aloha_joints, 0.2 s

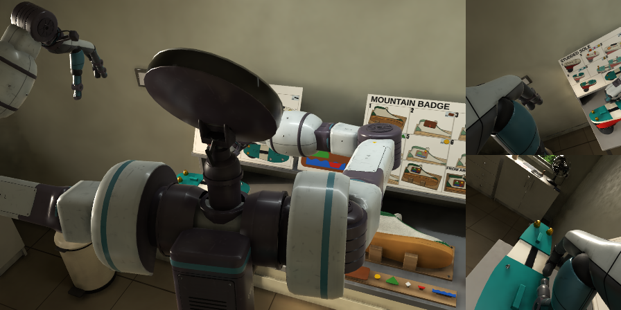R joints 88 16 -93 87 80 -46 -3, 649 218 209, 1 0 -100, 26 97 0, 9, tips 25 38 133, 27 77 136, 9 56 88. L joints -3 90 57 114 93 -97 24, 454 521 682, 0 0 -100, -100 0 0, 119, tips 21 14 152, 30 -130 154, 6 -130 154. Torso joints 557. Base. Camera -634 -244 1216, 79 26 -56, 24 -96 -10
[-0.054, 1.565, 0.992, 1.996, 1.621, -1.686, 0.424, 1.00, 0.021, 0.014, 0.152, 0.030, -0.130, 0.154, 0.006, -0.130, 0.154, 1.530, 0.272, -1.626, 1.524, 1.397, -0.809, -0.053, 0.07, 0.025, 0.038, 0.133, 0.027, 0.077, 0.136, 0.009, 0.056, 0.088, 0.557, 0.000, 0.000, 0.000]

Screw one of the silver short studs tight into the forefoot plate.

[-0.055, 1.565, 0.991, 1.996, 1.621, -1.686, 0.424, 1.00, 0.021, 0.014, 0.152, 0.030, -0.130, 0.154, 0.006, -0.130, 0.154, 1.530, 0.272, -1.626, 1.524, 1.398, -0.809, -0.053, 0.05, 0.013, 0.041, 0.133, 0.038, 0.074, 0.136, 0.009, 0.056, 0.088, 0.557, 0.000, 0.000, 0.000]
